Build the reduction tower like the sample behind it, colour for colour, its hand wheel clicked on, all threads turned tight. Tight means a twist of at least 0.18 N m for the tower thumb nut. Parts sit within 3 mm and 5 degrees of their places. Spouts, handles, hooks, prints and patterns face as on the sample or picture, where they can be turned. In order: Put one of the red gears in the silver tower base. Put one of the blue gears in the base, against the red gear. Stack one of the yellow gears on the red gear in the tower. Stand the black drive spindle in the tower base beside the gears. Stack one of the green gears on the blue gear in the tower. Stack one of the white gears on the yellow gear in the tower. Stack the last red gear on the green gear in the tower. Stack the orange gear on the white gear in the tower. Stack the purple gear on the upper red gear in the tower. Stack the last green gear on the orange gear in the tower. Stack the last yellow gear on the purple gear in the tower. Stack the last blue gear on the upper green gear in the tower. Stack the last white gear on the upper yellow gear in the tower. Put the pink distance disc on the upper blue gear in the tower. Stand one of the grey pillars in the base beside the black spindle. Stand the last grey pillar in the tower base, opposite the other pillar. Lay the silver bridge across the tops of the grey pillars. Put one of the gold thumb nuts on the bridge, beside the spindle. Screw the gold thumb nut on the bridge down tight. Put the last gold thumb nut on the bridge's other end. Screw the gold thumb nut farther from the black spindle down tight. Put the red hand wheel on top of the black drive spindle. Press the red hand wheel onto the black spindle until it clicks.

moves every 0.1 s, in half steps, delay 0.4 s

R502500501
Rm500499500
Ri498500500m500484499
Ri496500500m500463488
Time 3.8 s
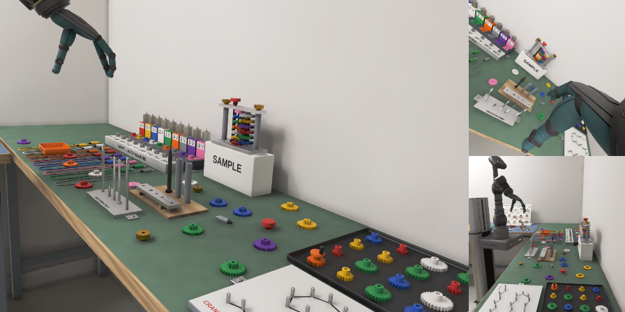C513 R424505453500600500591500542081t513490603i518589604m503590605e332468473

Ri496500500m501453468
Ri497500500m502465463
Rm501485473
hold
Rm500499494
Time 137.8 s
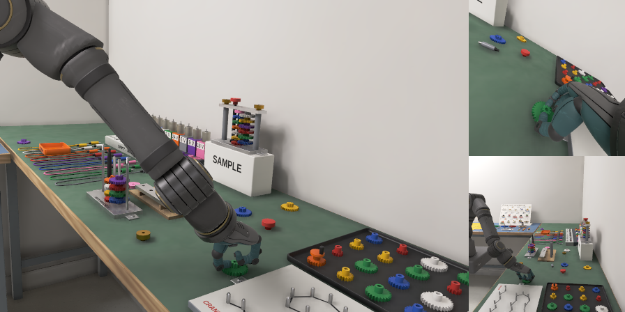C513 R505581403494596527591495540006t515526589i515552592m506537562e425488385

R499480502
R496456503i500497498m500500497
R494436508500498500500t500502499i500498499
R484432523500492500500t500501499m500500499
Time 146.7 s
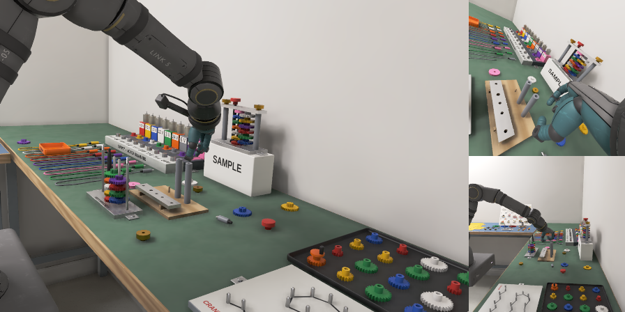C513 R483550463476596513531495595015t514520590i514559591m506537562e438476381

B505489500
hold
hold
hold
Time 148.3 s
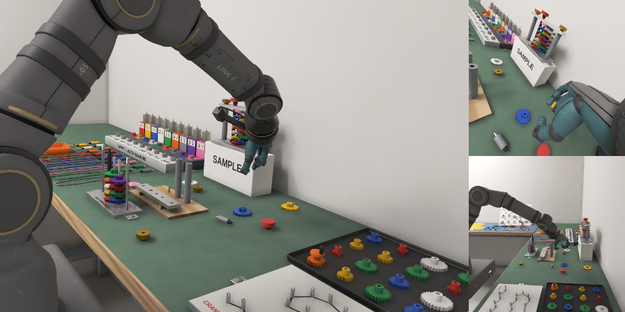C513 R513555461479596517551496586015t514520590i514559591m506537562e461480376

R555536542501532498500
R554536539501528498500
R553536537501526498500
R552538534501526498500
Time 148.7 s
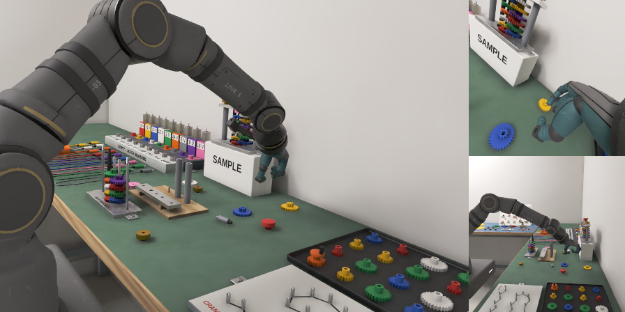C513 R524562471484596522571496570015t514520590i514559591m506537562e464489387

R548538529501526498500
R535530520500520500500
R520518513
R512508504501506498500
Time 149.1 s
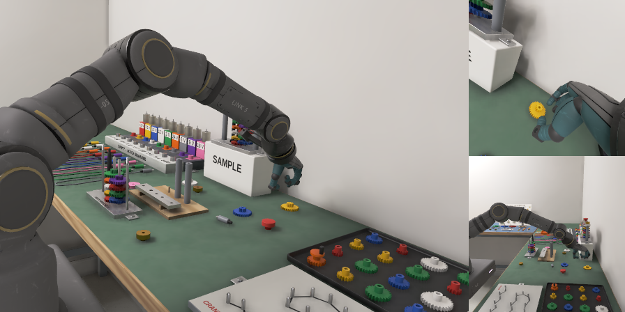C513 R534569478489596525582495557015t514520590i514559591m506537562e465501397

R508502502
hold
hold
hold
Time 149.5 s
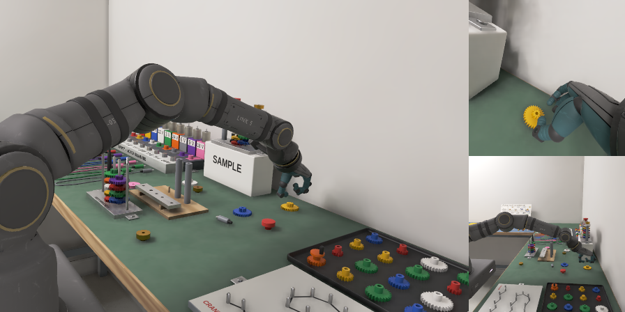C513 R540574482491596525588495547015t514520590i514559591m506537562e467513402

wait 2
R499506502502508501500
R497514505502516501500
R497526510499520502500
R496530512499520502500t500502500i500497500
R499532506500514500500t500505500i500495500
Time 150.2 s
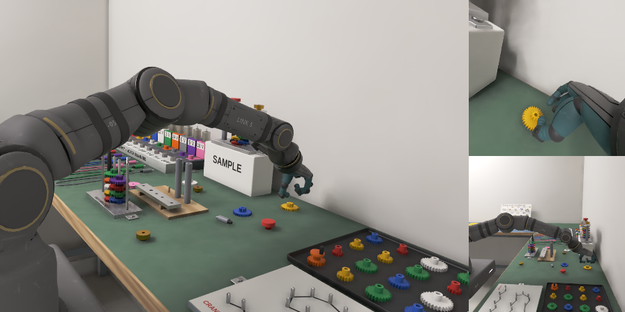C513 R541574482492596526588494546015t514520590i514559591m506537562e467514402

R499526502500508500500
R500516500i501495500
Ri501495500
Rt500501501i500495500
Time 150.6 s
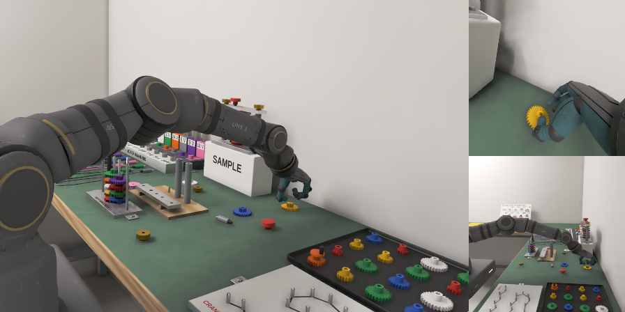C513 R540578484494596527593495537015t514520590i514558591m506537562e465519405

Rt500498501i500499500
Rt500499500i500498499
Rt500502499i501496498m500500497
hold
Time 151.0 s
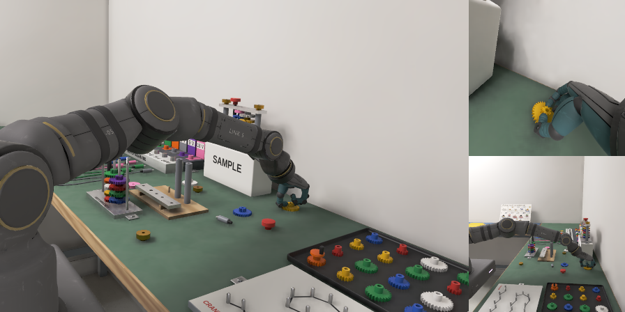C513 R540581484495596527594495533007t514525590i515553592m506537562e465521406

Rt500504499i501495498
Rm500500497
hold
Rm500500497
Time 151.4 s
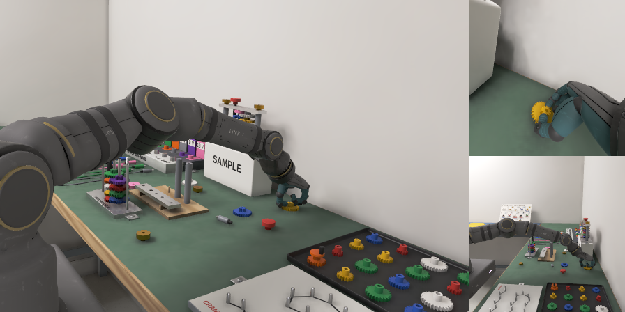C513 R540581484495596527594495533007t515525589i515551592m506537561e465521406

Re507494495
Rm500500498
R501500498e514488491
R501490498m500500498e509486491
R501474498e503480490
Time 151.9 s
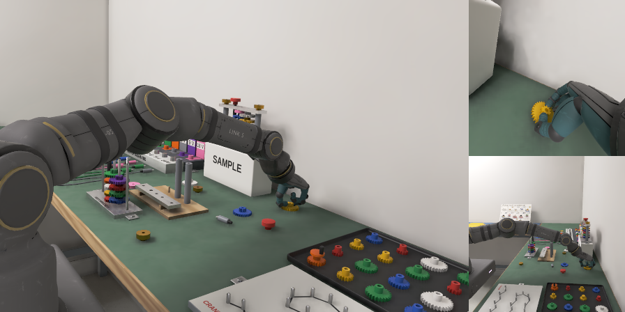C513 R540581484495596527594495533006t515526589i515551592m506537557e465521406

R499448497501500498500m500501498e497468494
R491432495t500501500i500497499m500501500
R472432492501498498500m500500501
R447442489500496500500m500499503
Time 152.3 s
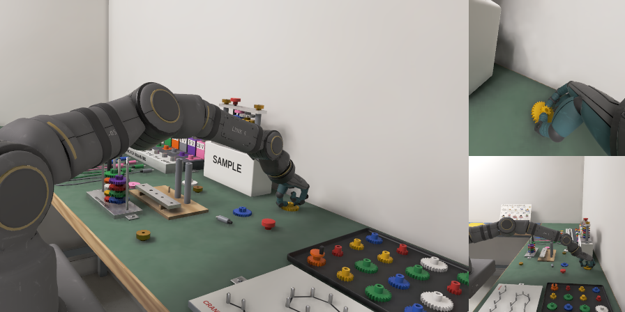C513 R540581484495596527594496533006t515526590i515551592m506537555e467520404

R418448485
R394448479500494500500
R372446477500494500500
R358444474499492502500t500502499
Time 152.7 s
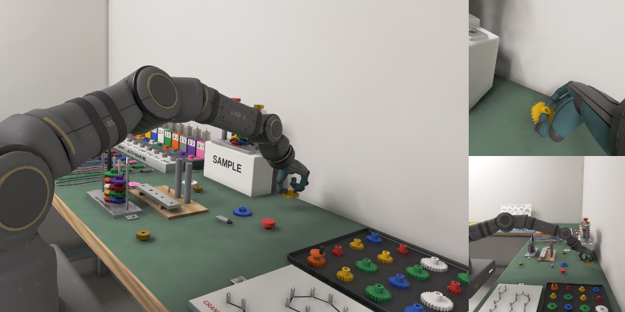C513 R538571484496596527594494534006t515525590i515551592m506538554e464512403

R350448472499492502500t500503498i501496498
R347452470499492502500
R344456471497494501500t500504499i501495498m500501499
R344460471497494501500t500504499m500501498
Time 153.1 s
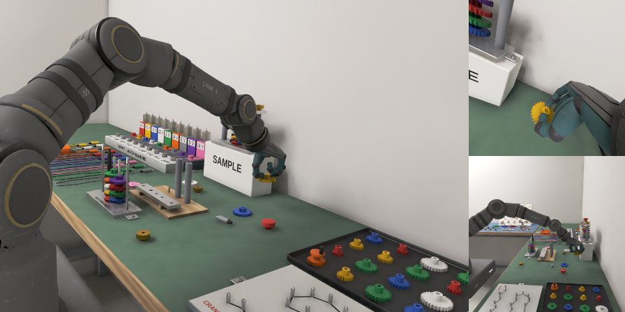C513 R521562481496596528593494537006t514525590i515551592m506537556e450495399

R344464471500494500500
R344470471500494500500m500500498
R344476471499494502500
R349482474497494501500e432494436
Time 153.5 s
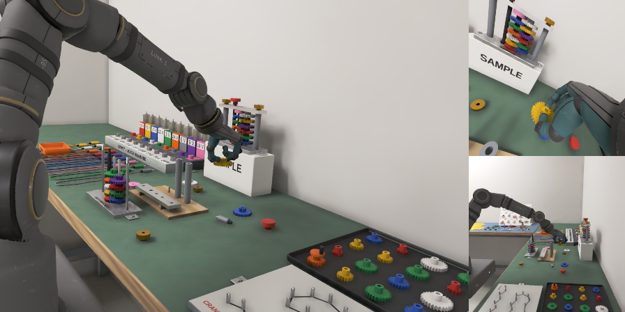C513 R493553476494596527591494541006t514526590i515551592m506537556e432483389

R368488477498494499500e445498445
R390494481500494500500e466498457
R421508486i501496498e485496472
R449520489t500502499i500498499e495498488
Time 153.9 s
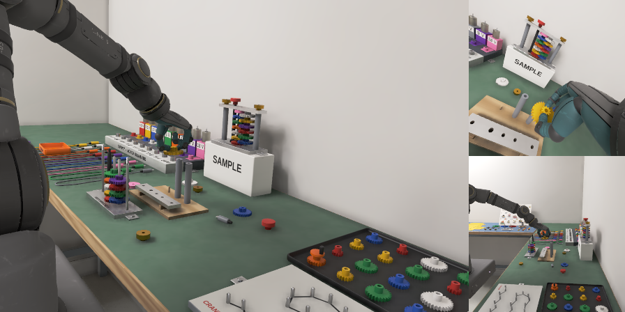C513 R465547471493596527589494545006t514525590i515550592m506537553e418477376

R473524495500498500500m500500502e499500497
R490518497m500500503e501500503
R499512497
R501506498499498502500
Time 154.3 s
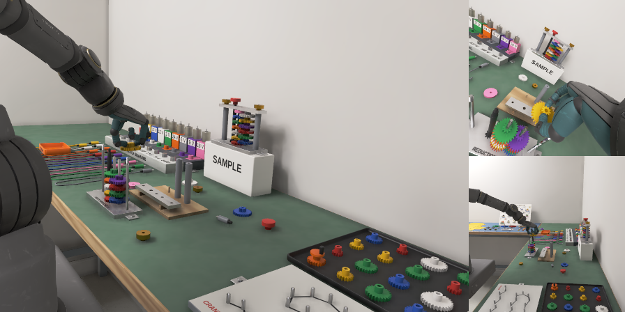C513 R444547467492596527588494548006t514525590i515550592m506537553e410477368

hold
hold
hold
hold
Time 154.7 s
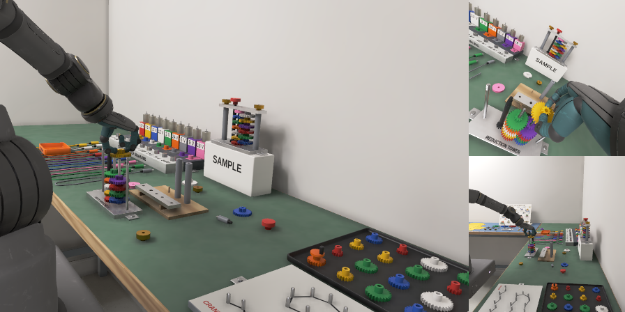C513 R440550467492596526587494548006t514525590i515551592m506537556e410477368

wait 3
R502500501500496500500
R501500503500488500500
R501502503500480500500
R501502503500476500500
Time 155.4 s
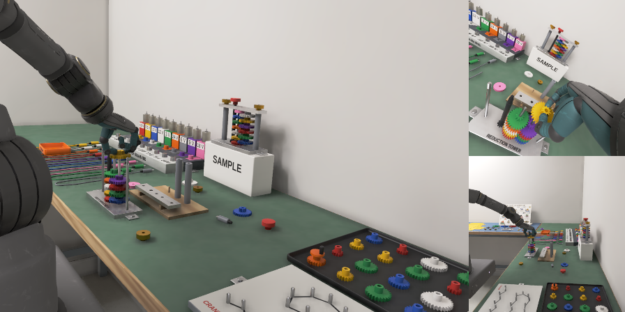C513 R440551467491596526587495549006t514525590i515551592m506537556e410477368

R501504503500482500500
R502506501
R500508500
R501508498
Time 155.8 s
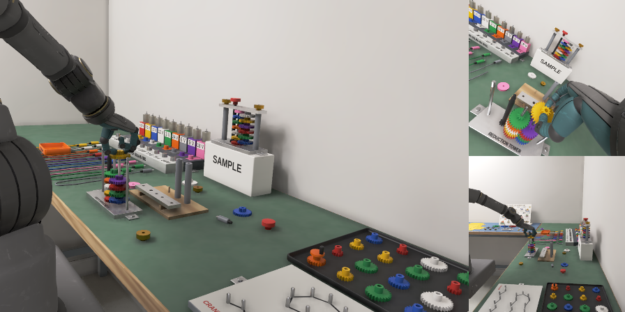C513 R439551467489596525583495556006t514525590i515551592m506537556e412476368

R503510499
R503510499
hold
hold
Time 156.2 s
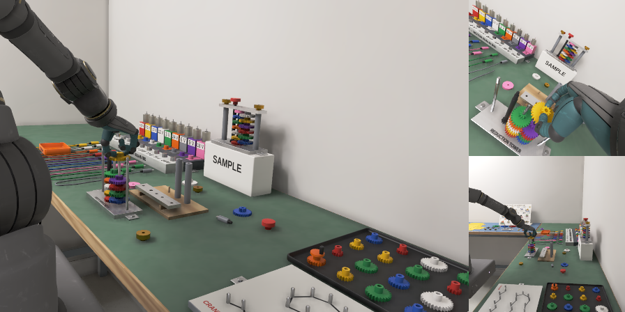C513 R439552468488596524579495561006t514525590i515551592m506537556e414475368

hold
hold
hold
R503508499
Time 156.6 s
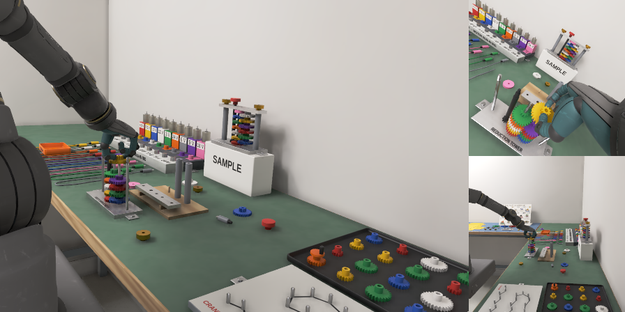C513 R439554467488596524579495561006t514525590i515551592m506537556e413476369

R503518499
R503528499
R503532499
R503530499
R503524499
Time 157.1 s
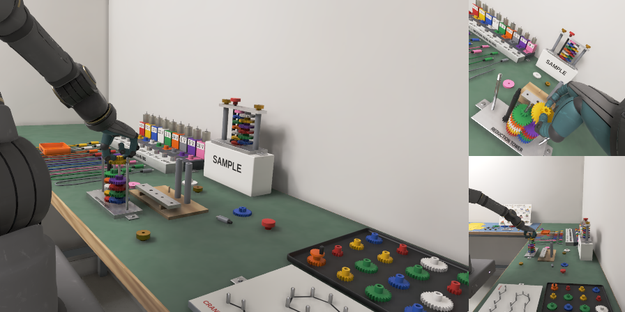C513 R439555467488596524579495561006t514525590i515551592m506537556e413476369

R503514499
hold
hold
hold
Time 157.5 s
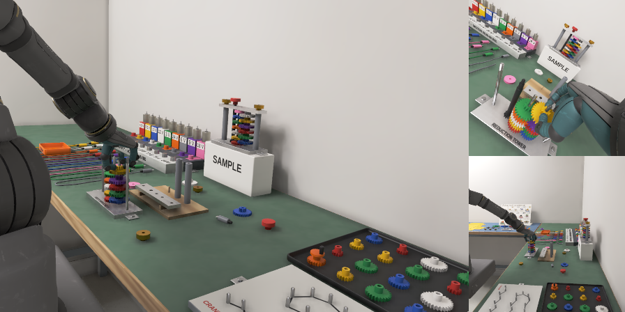C513 R439560467488596524579495561006t514525590i515551592m506537556e411478371

Rt500501500i500499500
R503496499t499500500i500499500
Rt500499500i500501500
R503492499t500498500i500502500
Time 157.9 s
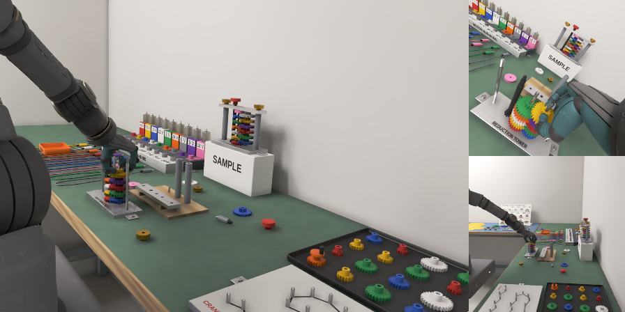C513 R439562467488596524579495561006t514526590i515551592m506537556e410479372

R503482499t500497500i500503500
R503466499t500500499i500500499
R505448498500498500500t500495500i499506499m500500502
R512436499500496500500t500497500m500499504
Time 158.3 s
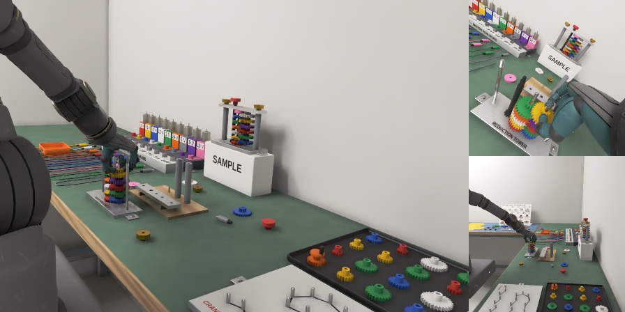C513 R439561467488596524579495561008t514525590i515552593m506537556e411478372

R533440501500490500500m500499504
R556456500500484500500m499500504
R573472502500480500500
R576480501500478500500
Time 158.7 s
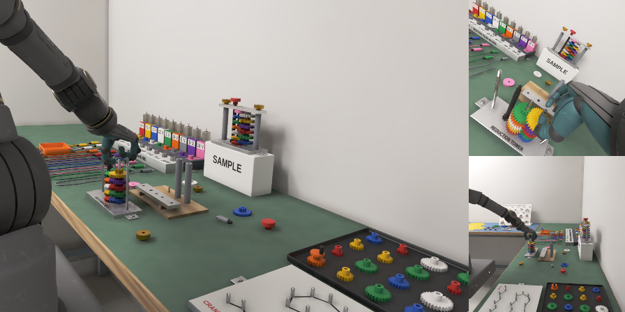C513 R439555467488596524579495561013t514521590i514556592m506537557e413476370

R576484501500478500500m500500501
R576484501500480500500
R570490500500482500500
R563496501500482500500
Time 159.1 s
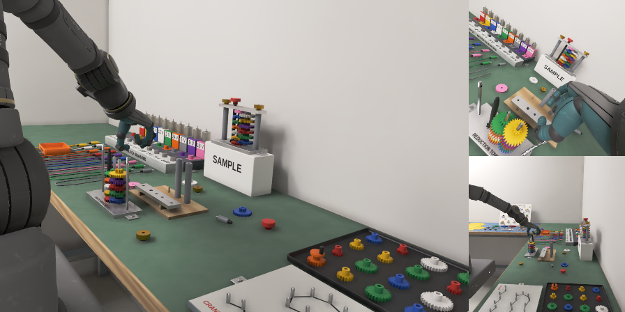C513 R449547468486596523573495569016t514520590i514559592m505537562e423472367

R558502501502484501500
R556502500502484501500
R556504500500484500500
R556504500500484500500
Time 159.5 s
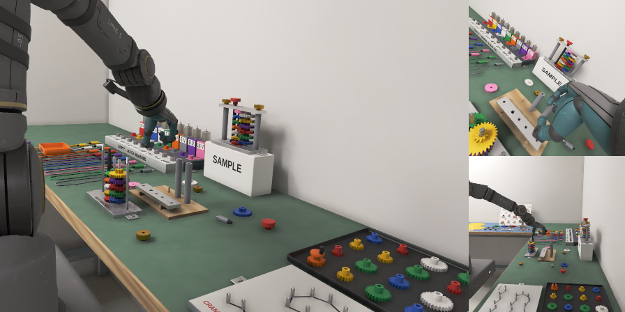C513 R461545468483596521564495577016t514520590i514559592m505537562e433471367

R563512501500482500500
R570518500500480500500
R577524499501476498500
R580528501501474498500
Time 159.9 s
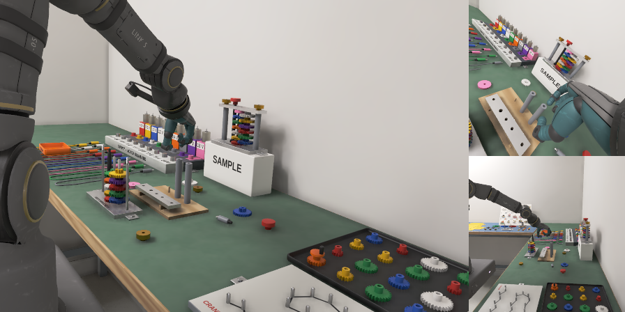C513 R471546468481596519556495583016t514520590i514559592m505537562e438472369

R598546501500468500500
R616566502500460500500
R623582503502456501500
R612586502502456501500
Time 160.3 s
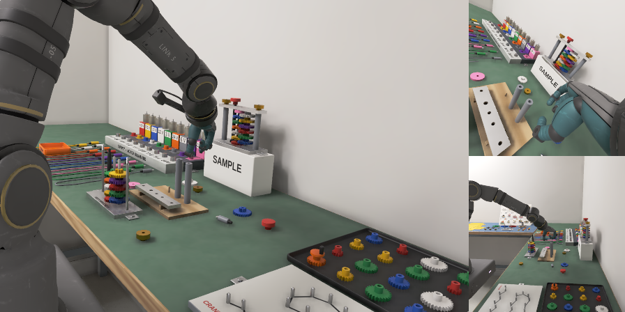C513 R483549468479596516544495590016t514520590i514559592m505537562e446474374

R581580499503466499500
R550568499501474498500
R523546499501484498500
R510528498
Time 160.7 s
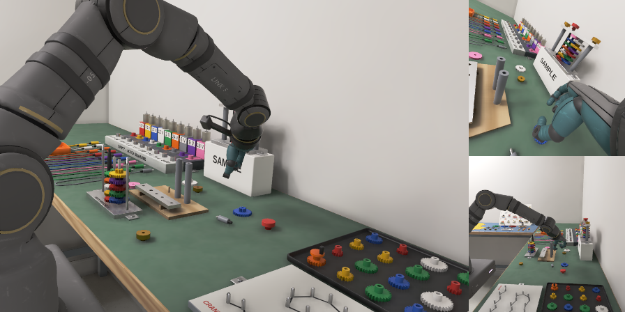C513 R503561469475596510521495598016t514520590i514559592m505537562e461484383

R503512499500496500500
R500506500
R500502500
hold
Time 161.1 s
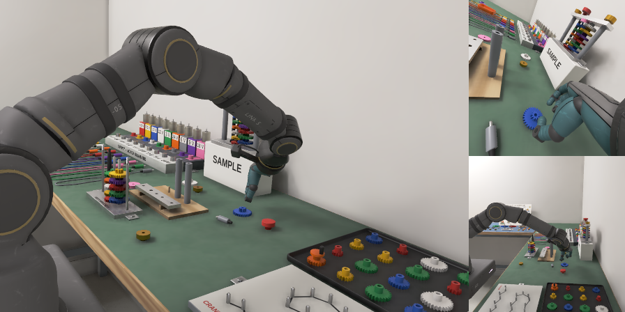C513 R512573469474596506506495600016t514520590i514559592m505537562e474498389

hold
hold
hold
R499502502502506501500e491496504
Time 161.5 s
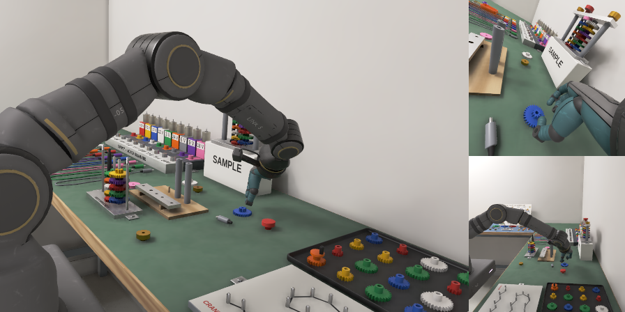C513 R512574469474596506505495600016t514520590i514559592m505537562e475500389

R496506503502514501500
R493514505500526500500
R490518506500536500500
R490522506500532500500
R491526504500522500500t500502500i500497500
R496526503500512500500t501505500i501495500
R500522500i501495500
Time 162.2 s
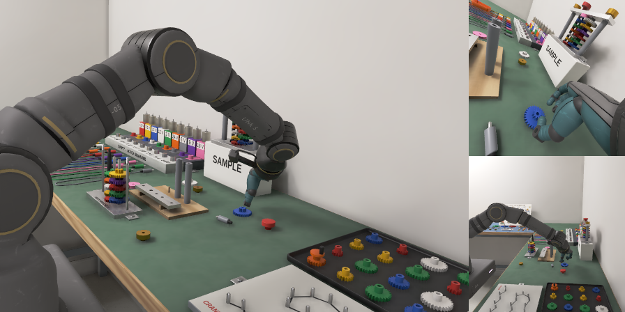C513 R511575470474596509512494599016t514520590i514559592m505537562e473498390

R501514498i501495500
Ri500495500
Rt500501501i500495500
Rt500502501i500500499
